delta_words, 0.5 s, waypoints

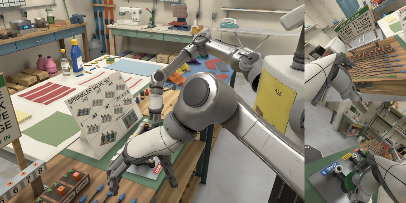R 32 662 1044, 0 100 0, -16 0 -99, 55, tips 13 15 134, 26 86 136, 6 86 136, -12 46 60. L -13 388 383, 0 100 0, 100 0 4, 104, tips 9 10 133, 25 -112 135, 7 -113 135, -11 -113 131. Base. Camera 1567, 0 46 89, 100 -1 0

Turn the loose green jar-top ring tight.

R left 1 ccw 62 open 10t499496500i500505500m500505500r501498510 L left 1 down 1 B500500500
